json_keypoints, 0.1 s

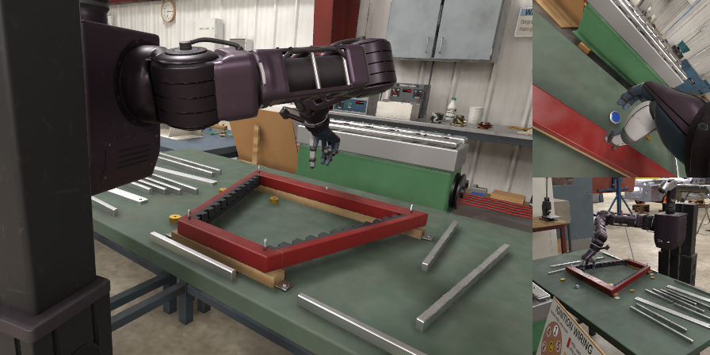R 606 -236 114, 1 0 -100, 95 -32 1, 50, tips 12 8 105, 20 70 105, 5 70 105, -8 34 55, -18 33 50. Base. Camera -370 -445 335, 90 33 -27, 36 -93 7
{"arm": {"points": [605.0, -235.7, 233.8, 572.7, -225.0, 113.5, 638.8, -247.2, 114.0], "thumb": [12.3, 8.0, 104.7], "index": [19.9, 70.2, 105.1], "middle": [5.4, 70.4, 105.2], "ring": [-8.1, 33.7, 55.1], "little": [-18.3, 32.7, 50.0]}, "base": [0.0, 0.0, 0.000]}

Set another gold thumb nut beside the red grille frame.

{"arm": {"points": [569.3, -189.1, 232.5, 534.6, -183.2, 112.6, 603.8, -194.7, 112.5], "thumb": [12.2, 8.1, 104.7], "index": [19.8, 70.6, 105.1], "middle": [5.4, 70.5, 105.2], "ring": [-8.1, 33.7, 54.8], "little": [-18.2, 32.8, 49.4]}, "base": [0.1, -0.1, 0.000]}
